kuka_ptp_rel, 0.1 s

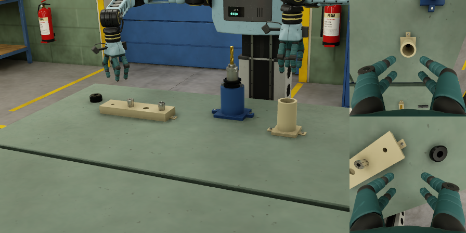R joints 93 87 -103 107 -92 81 -44, 406 -430 118, 0 1 -100, -44 -90 -1, 53, tips 19 -35 131, 19 34 131, -19 35 131, -19 -35 131. L joints 95 61 -88 105 -86 96 -134, 464 269 221, 0 0 -100, -100 -3 0, 47, tips 19 31 131, 19 -32 131, -19 -32 131, -19 31 131. Torso joints 705. Base. Camera 1915 668 619, -82 -46 -35, -47 88 -5

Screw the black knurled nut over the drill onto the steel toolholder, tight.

R: PTP_REL {A1 -1.28, A2 -0.25, A3 -0.17, A4 -4.40, A5 0.81, A6 -1.63, A7 -9.78}
R: GRIP(53.7)
L: GRIP(46.5)
